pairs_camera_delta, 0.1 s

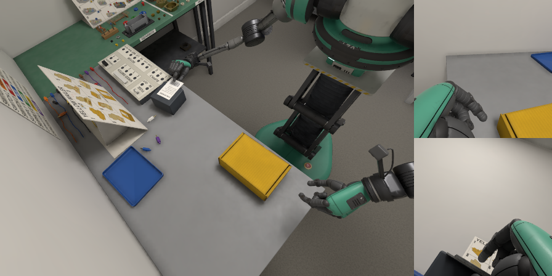R -147 -272 955, -36 92 -16, -22 -25 -94, 8, tips 15 31 124, 15 65 125, 6 43 74, -10 41 66, -21 39 60. L 289 149 573, -40 0 92, 68 -67 29, 17, tips 15 -24 124, 15 -69 125, 6 -43 74, -10 -40 66, -21 -39 60. Base. Camera 1559, -12 -48 -87

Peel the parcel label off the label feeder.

R: position x=+0 y=+0 z=+0 grip=-5 thumb thumb_x=+0 thumb_y=+4 thumb_z=+0 index index_x=+0 index_y=-3 index_z=+0 middle middle_x=-1 middle_y=+0 middle_z=+0 ring ring_x=+0 ring_y=+0 ring_z=+0 little little_x=+0 little_y=+0 little_z=-1 | L: position x=+0 y=+0 z=+0 grip=+1 thumb thumb_x=+0 thumb_y=+0 thumb_z=+0 index index_x=+0 index_y=+0 index_z=+0 middle middle_x=+0 middle_y=+0 middle_z=+0 ring ring_x=+0 ring_y=+0 ring_z=-1 little little_x=+0 little_y=+0 little_z=+0 | base forward=+0 left=+0 turn_left=+0.0
